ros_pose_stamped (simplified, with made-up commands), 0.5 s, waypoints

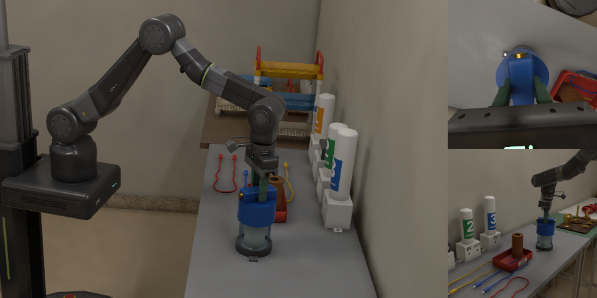R 680 -156 1011, 0 0 -100, -58 82 0, 38. Camera 899 -1628 1743, -20 90 -38, 97 24 6
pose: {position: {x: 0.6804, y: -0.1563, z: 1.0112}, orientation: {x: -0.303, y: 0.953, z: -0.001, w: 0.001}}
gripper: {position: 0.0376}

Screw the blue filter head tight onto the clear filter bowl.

pose: {position: {x: 0.6790, y: -0.1566, z: 1.0100}, orientation: {x: 0.213, y: 0.977, z: -0.001, w: 0.000}}
gripper: {position: 0.0277}
